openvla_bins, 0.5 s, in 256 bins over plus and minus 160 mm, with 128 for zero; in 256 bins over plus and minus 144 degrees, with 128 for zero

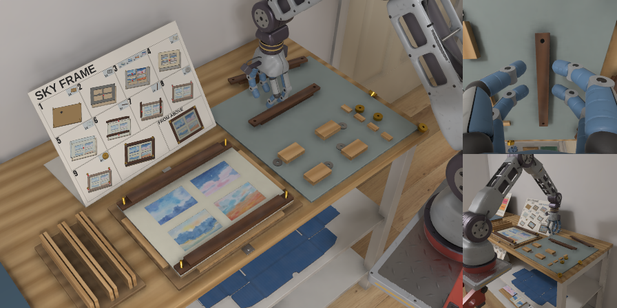R 97 -155 1580, 0 70 72, -64 -55 54, 32, tips 19 -24 147, 18 24 147, -18 24 147, -18 -24 147. Base. Camera 1919, 0 -70 -72

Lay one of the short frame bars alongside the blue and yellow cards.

156 120 159 128 128 128 65 128 128 128 128 128 128 128 128 128 128 128 128 128 128 128
